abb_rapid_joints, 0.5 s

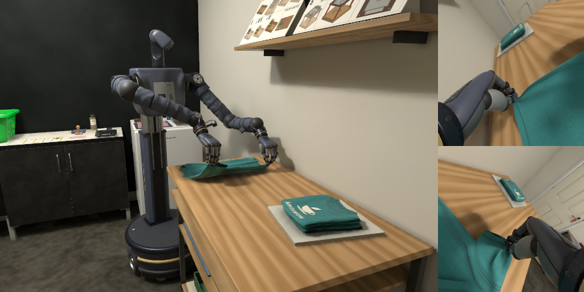R joints 89 13 -116 82 -140 54 -91, 648 -8 904, 16 -3 -99, 98 13 15, 0, tips 14 39 124, 22 48 125, 3 48 126, -12 47 121, -28 49 109. L joints 30 31 -21 78 38 -51 0, 670 295 851, 19 -5 -98, -96 19 -19, 0, tips 14 -45 123, 22 -53 127, 2 -50 125, -12 -47 122, -28 -49 109. Torso joints 727. Base. Camera 1651 -671 1300, -80 55 -26, 57 82 -1
T_ROB_R: MoveAbsJ [89.3,13.3,-115.6,82.2,-139.8,54.4,-91.4], vmax, fine, tool0;
T_ROB_R: g_MoveTo 0.0;
T_ROB_R: Set_thumb [14.1,38.9,124.3];
T_ROB_R: Set_index [21.6,48.4,125.1];
T_ROB_R: Set_middle [2.6,47.6,125.6];
T_ROB_R: Set_ring [-12.3,46.9,121.5];
T_ROB_R: Set_little [-28.0,48.6,109.4];
T_ROB_L: MoveAbsJ [30.4,31.0,-21.1,78.3,37.5,-50.8,0.3], vmax, fine, tool0;
T_ROB_L: g_MoveTo 0.0;
T_ROB_L: Set_thumb [14.1,-45.5,123.1];
T_ROB_L: Set_index [22.2,-53.4,126.5];
T_ROB_L: Set_middle [1.5,-49.9,125.4];
T_ROB_L: Set_ring [-12.3,-46.8,121.7];
T_ROB_L: Set_little [-28.0,-48.9,109.3];
Set_torso [726.8];
Set_base [0.0,0.0,0.0];

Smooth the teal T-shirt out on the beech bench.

T_ROB_R: MoveAbsJ [92.0,14.2,-115.6,96.2,-146.7,66.3,-82.4], vmax, fine, tool0;
T_ROB_R: Set_thumb [20.3,78.1,102.2];
T_ROB_R: Set_index [18.1,26.5,113.8];
T_ROB_R: Set_middle [5.6,35.5,118.8];
T_ROB_R: Set_ring [-12.3,46.8,121.5];
T_ROB_R: Set_little [-27.9,49.3,109.3];
T_ROB_L: MoveAbsJ [23.7,33.8,-17.8,85.9,38.2,-45.9,1.3], vmax, fine, tool0;
T_ROB_L: Set_thumb [20.3,-80.8,101.1];
T_ROB_L: Set_index [18.9,-28.2,114.2];
T_ROB_L: Set_middle [5.4,-38.2,119.1];
T_ROB_L: Set_ring [-12.3,-47.6,121.8];
T_ROB_L: Set_little [-27.8,-49.7,109.2];
